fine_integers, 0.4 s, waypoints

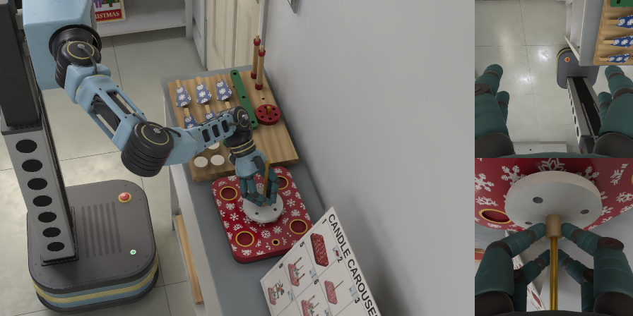R 484 -451 87, 30 -60 -74, 90 44 0, 12, tips 19 -14 130, 19 14 131, -19 6 130, -19 -5 130. L 402 254 320, 0 0 -100, 0 -100 0, 112, tips 19 66 131, 19 -66 131, -19 -66 131, -19 66 131. Base. Camera 125 -1450 1475, 17 63 -76, 97 -22 4
48369,-45063,8684,13109,20943,-5017,1219,1860,-1433,13049,1857,1406,13058,-1857,556,13022,-1857,-549,12995,40190,25405,31988,-31410,-22,29,11170,1856,6611,13104,1857,-6607,13105,-1857,-6607,13105,-1857,6614,13101,0,0,0

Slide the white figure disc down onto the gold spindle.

48341,-45051,8670,13104,20961,-5014,1476,1859,-1666,13066,1857,1620,13060,-1857,769,13028,-1857,-777,13002,40182,25404,31990,-31420,-21,13,11170,1856,6611,13104,1857,-6607,13105,-1857,-6607,13105,-1857,6614,13101,-14,5,-2
